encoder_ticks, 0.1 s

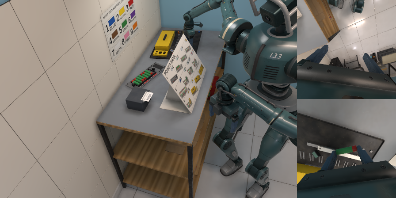R joints 69 132 -116 74 120 -56 -51, -69 -719 66, 0 -1 -100, 34 94 -1, 64. L joints 87 26 -75 106 91 -104 79, 410 67 223, 0 0 -100, 0 100 0, 110. Torso joints 413. Base. Camera 973 539 1044, -33 -66 -68, -83 54 -13
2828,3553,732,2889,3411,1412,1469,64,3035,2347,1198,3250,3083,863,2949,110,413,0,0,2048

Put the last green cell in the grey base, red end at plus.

2765,3514,828,2933,3394,1392,1540,57,3035,2347,1198,3250,3083,863,2949,110,413,0,0,2048
